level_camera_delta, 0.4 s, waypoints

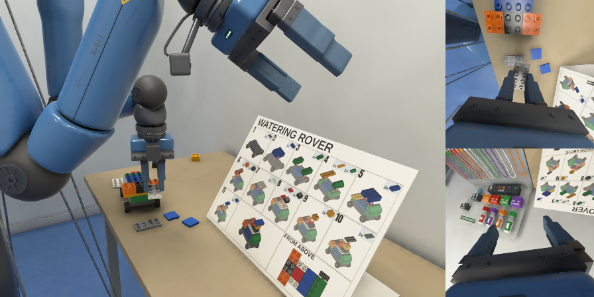R 107 39 400, 81 58 -3, -28 44 86, 94. L -156 337 709, 0 100 -1, 97 0 26, 25. Base. Camera 449, 1 32 95, 100 -3 0

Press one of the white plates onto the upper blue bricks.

R500500500 L461497592501488501475 B500500500
